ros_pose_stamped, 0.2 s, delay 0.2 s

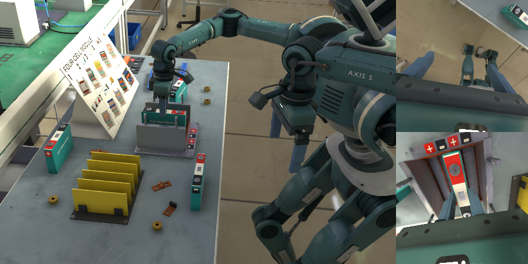R 536 -249 129, 0 0 -100, 26 97 0, 27. L 329 256 330, 0 0 -100, 0 -100 0, 110. Base. Camera 638 881 824, -16 -81 -57, -99 17 4
right_pose: {position: {x: 0.5356, y: -0.2492, z: 0.1286}, orientation: {x: 0.129, y: 0.992, z: 0.002, w: 0.002}}
right_gripper: {position: 0.0268}
left_pose: {position: {x: 0.3290, y: 0.2563, z: 0.3297}, orientation: {x: -1.000, y: -0.001, z: 0.000, w: 0.000}}
left_gripper: {position: 0.1100}
base: {forward: 0.0000, left: 0.0000, turn_left: 0.000}

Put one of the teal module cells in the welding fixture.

right_pose: {position: {x: 0.5353, y: -0.2489, z: 0.1216}, orientation: {x: 0.129, y: 0.992, z: 0.002, w: 0.003}}
right_gripper: {position: 0.0013}
left_pose: {position: {x: 0.3284, y: 0.2566, z: 0.3299}, orientation: {x: -1.000, y: -0.001, z: 0.000, w: 0.000}}
base: {forward: 0.0000, left: -0.0001, turn_left: 0.000}
